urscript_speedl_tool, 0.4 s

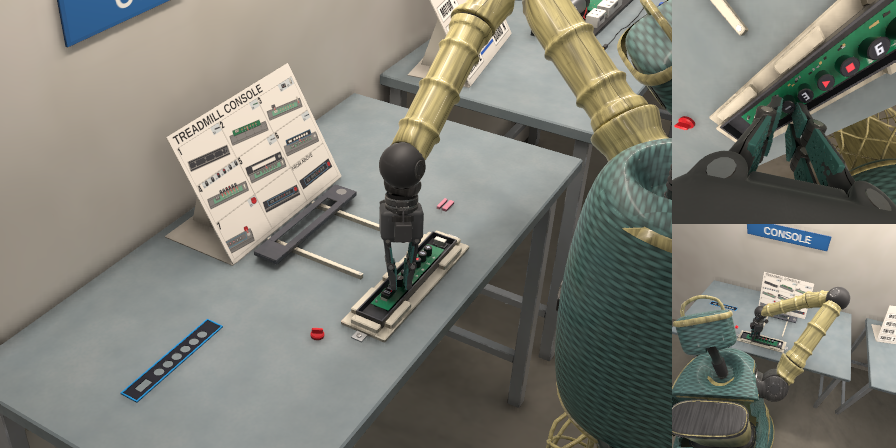R 126 1111 1418, 1 98 -21, 100 0 3, 16. Base. Camera 1171, 0 57 82, 100 0 0

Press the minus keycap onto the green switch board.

speedl(in_tool([0.000, 0.000, -0.003, 0.00, 0.00, 0.00]), a=5)
rq_move(186)
set_base([0.000, 0.000, 0.000])
